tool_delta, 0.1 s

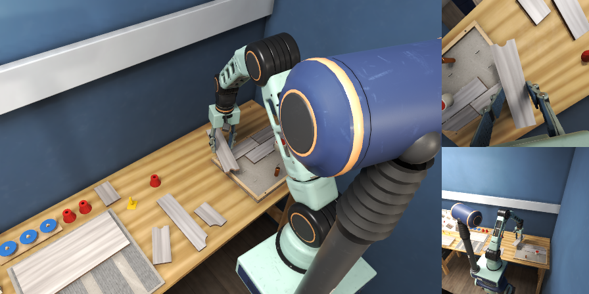R 40 862 833, 0 100 0, -95 0 -32, 56. Base. Camera 975, 3 72 69, 100 -4 0

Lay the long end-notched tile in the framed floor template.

R513448499500500523490
